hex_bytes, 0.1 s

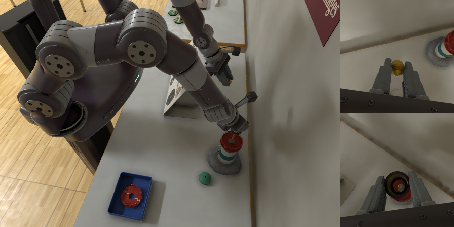R 229 625 448, 51 78 35, 58 -1 -82, 43. L 219 615 653, 52 85 -10, -51 21 -83, 24. Base. Camera 917, -2 78 62, 100 3 0

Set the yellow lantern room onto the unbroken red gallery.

7F87FF80B8057FA7F7A0A800800800800800800D63800800800
